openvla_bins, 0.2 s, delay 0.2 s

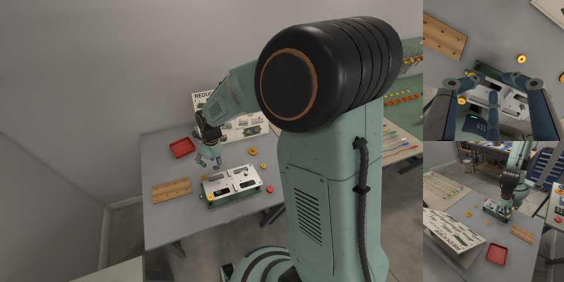R -4 95 693, 0 65 76, 96 -21 18, 36, tips 0 -26 147, 22 13 146, -23 12 146. Base. Camera 715, 0 -65 -76

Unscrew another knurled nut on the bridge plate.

120 142 127 129 173 180 64 128 128 128 128 128 128 128 128 128 128 128 128
